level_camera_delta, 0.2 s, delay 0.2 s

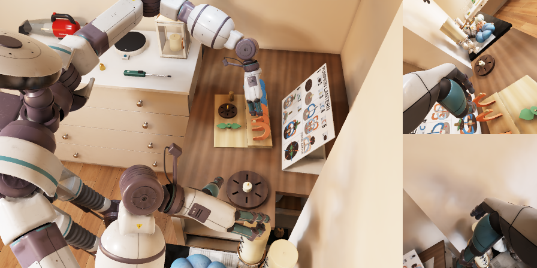R 71 728 367, 55 66 52, 67 2 -74, 119, tips 21 -14 152, 30 130 154, 6 130 155. L 201 1040 953, 27 96 3, -5 -2 100, 22, tips 22 -36 153, 34 -79 154, 9 -79 154. Base. Camera 1253, -2 79 62, 100 3 0

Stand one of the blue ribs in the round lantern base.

R500500501t500500500i500500500m500500500 L518489601500503513501t500499500i500500500m500500500 B500500500
